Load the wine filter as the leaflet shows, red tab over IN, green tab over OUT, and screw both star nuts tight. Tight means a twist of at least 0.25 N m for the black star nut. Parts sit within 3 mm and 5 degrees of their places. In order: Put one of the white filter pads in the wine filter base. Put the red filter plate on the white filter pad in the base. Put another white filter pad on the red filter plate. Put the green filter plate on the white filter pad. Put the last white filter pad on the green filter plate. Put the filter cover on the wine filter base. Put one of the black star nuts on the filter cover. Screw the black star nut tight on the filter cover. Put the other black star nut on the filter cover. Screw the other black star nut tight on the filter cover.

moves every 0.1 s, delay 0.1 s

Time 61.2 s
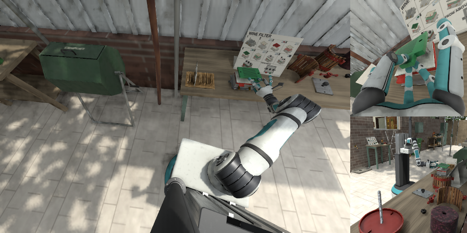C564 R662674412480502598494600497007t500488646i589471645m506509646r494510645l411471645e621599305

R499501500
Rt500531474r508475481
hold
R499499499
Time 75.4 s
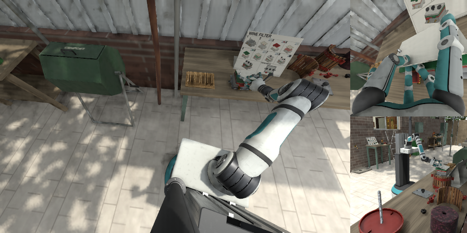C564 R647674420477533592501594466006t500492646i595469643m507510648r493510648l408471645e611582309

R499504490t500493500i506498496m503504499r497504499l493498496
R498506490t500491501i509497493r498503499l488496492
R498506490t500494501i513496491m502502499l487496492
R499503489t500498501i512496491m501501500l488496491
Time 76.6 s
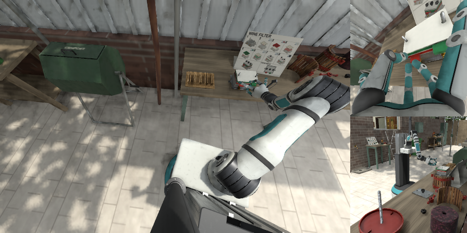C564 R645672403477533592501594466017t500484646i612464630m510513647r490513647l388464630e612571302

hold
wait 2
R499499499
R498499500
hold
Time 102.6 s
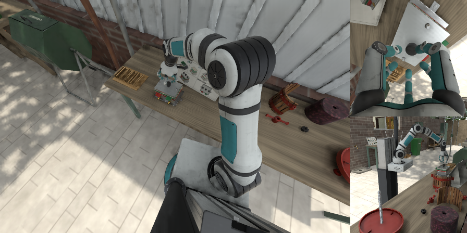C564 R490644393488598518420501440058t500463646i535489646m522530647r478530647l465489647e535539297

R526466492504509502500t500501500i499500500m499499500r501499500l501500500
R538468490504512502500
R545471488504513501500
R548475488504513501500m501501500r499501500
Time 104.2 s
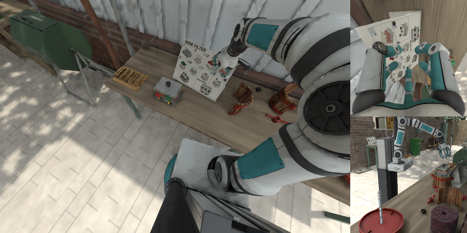C564 R569614381503594534400500510056t500464646i534489646m521529647r479529646l466489646e556523264

R555498501500514501500
R555500502500514500500
R555503504501514500500
R554504506501514500500
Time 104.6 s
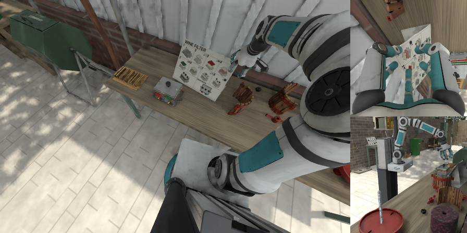C564 R592614382508594533405498530056t500464646i534489646m521529647r479529646l466489646e560524267

R554507508501513500500
R553510509502513500500
R552512511502513501500
R551513512501512501500
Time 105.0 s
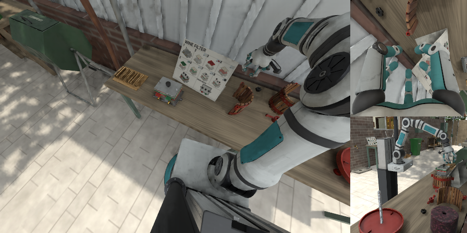C564 R615618386514594532412496548056t500464646i534489646m521529647r479529646l466489646e566527276

R551515513501512501500
R550516514501512502500
R550516514500512503500
R550517514500512503500
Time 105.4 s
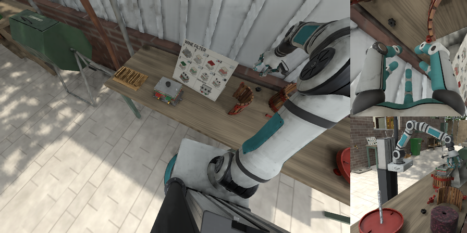C564 R637625392516594530422493562056t500464646i534489646m521529647r479529646l466489646e576534288

R548518514499511503500
R546520514499511504500
R543525512499510504500
R538531511499509504500
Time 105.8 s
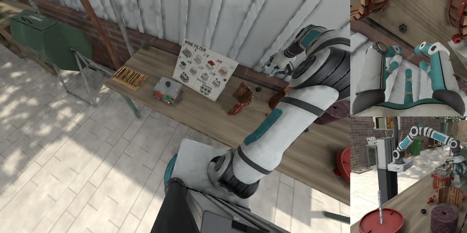C564 R657633398514596525434490575056t500464646i534489646m521529647r479529646l466489646e589547300

R530537509499508503500
R523541506500507502500
R515543503500505502500
R509544502500503501500
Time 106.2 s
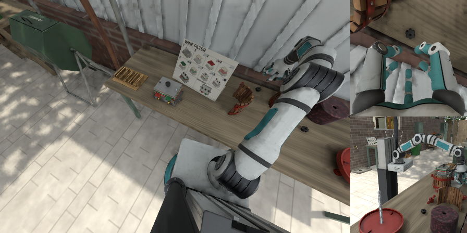C564 R669650402512597522443489582056t500464646i534489646m521529647r479529646l466489646e600564308

R504545501500502500500
R501543500500501500500
R500536499500501500500
R500527499
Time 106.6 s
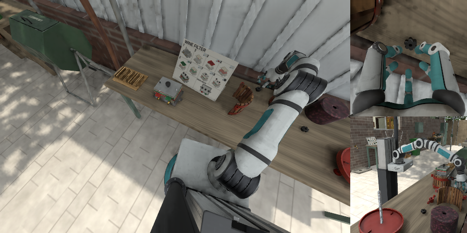C564 R671669402511597521446488583056t500464646i534489646m521529647r479529646l466489646e604575312

R499514499
hold
hold
hold
hold
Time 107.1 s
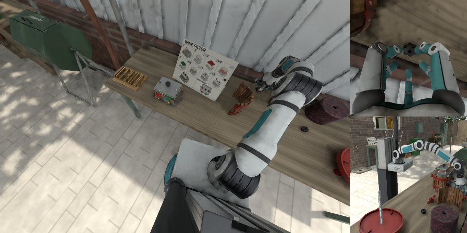C564 R670675402512597521446488583056t500464646i534489646m521529647r479529646l466489646e605578313

hold
R499499499
hold
R499499499
hold
R499499499
hold
R499505499
R500516499
R500523499500499501500t500503500i497501500m498497500r502497500l503501500
R500522499t500505500i496501500m497496500r503496500l504502500
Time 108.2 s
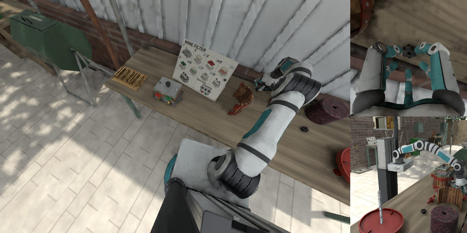C564 R670678402512597521446489583056t500464646i534489646m521529647r479529646l466489646e605579314

R500515499501500500500l505502500
R499506499t500505500i496502500m497496500r503496500l505501500
Rt500505500i496502500m497496500r503496500l505501500
Ri496502500m497496500r503496500l505501500
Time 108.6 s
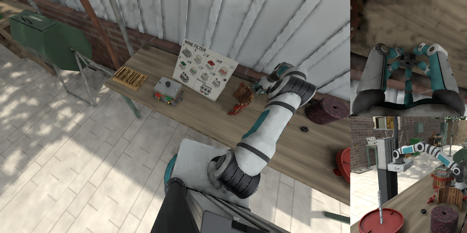C564 R670685402511597521446488583046t500469646i530490646m518525647r482525647l471491647e606583315

Rt500505500i496501500m497496500r503496500l505502500
Rt500505500i496501500m497496500r503496500l505502500
Ri500499500m500500499r500500499l500501500
Rt500504498i493502497m496494497r504494497l507503497
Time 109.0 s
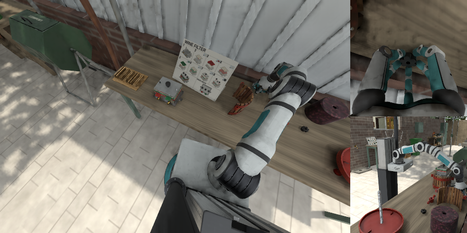C564 R670685402511597522446488583037t500474647i527491647m516522647r484522647l475491648e606583315

Rt500508496i486504494m491488493r509488493l514505493
Rt500512493i481506490m488483490r512483490l520506489
Ri483506491l519506490
Ri483507491m488485491r511485491l518506491
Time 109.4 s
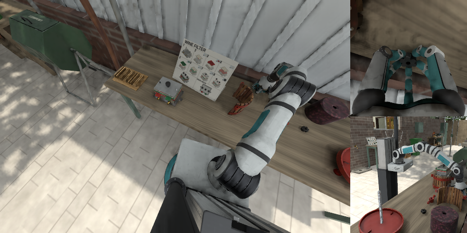C564 R670685402511597521446488583035t500476646i525491646m516521646r485521646l476492646e606583315

hold
R500494499i484507492
R500486499
R500476499
R500467499
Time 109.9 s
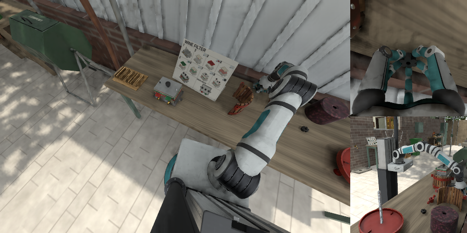C564 R670683402511597522446488583035t500476646i525491646m515521646r485521646l476492646e606582314

R499471499
R499484499
R499496499
hold
